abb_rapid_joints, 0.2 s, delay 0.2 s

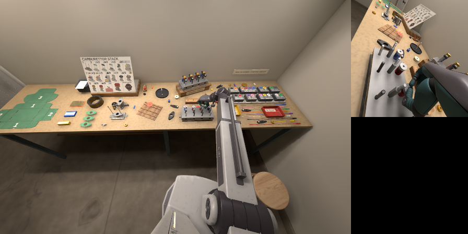R joints -8 83 149 36 -69 -72, 688 204 935, 0 1 -100, 32 95 0, 0, tips 18 37 101, 19 57 101, 6 35 84, -9 31 76, -18 32 68. Torso joints 709. Base. Camera 22 196 1678, 54 19 -82, 34 -94 0
MoveAbsJ [-8.4,83.2,149.1,35.5,-68.7,-71.9], vmax, fine, tool0;
g_MoveTo 0.0;
Set_thumb [17.6,37.4,101.1];
Set_index [19.4,56.7,101.2];
Set_middle [6.1,35.0,84.1];
Set_ring [-8.6,30.7,76.4];
Set_little [-17.9,31.9,68.1];
Set_torso [709.0];
Set_base [0.0,0.0,0.0];

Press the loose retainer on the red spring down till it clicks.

MoveAbsJ [-8.3,82.1,150.1,35.7,-67.9,-72.6], vmax, fine, tool0;
g_MoveTo 0.4;
Set_thumb [17.6,37.5,102.9];
Set_index [19.7,54.3,102.1];
Set_middle [6.8,32.9,77.9];
Set_ring [-8.6,29.4,71.4];
Set_little [-15.8,30.3,61.3];
Set_base [0.0,-0.1,0.0];
